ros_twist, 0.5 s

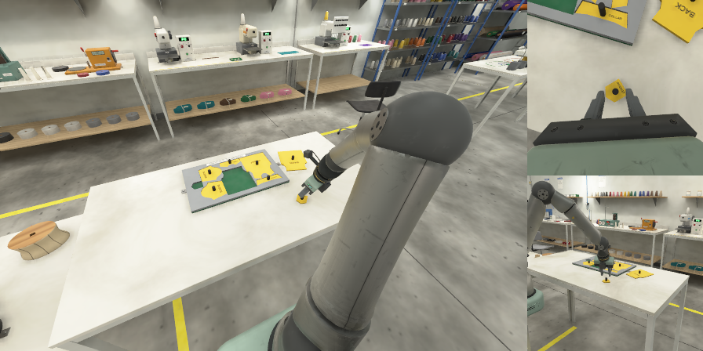R 444 -263 56, 37 14 -92, 37 -93 0, 38. Base. Camera 8 115 631, 68 -31 -66, -41 -91 0

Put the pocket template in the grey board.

twist: {linear: {x: 0.001, y: -0.001, z: -0.012}, angular: {x: 0.00, y: 0.00, z: 0.00}}
gripper: {position: 0.038}
cmd_vel: {linear: {x: 0.000, y: 0.000}, angular: {z: 0.000}}
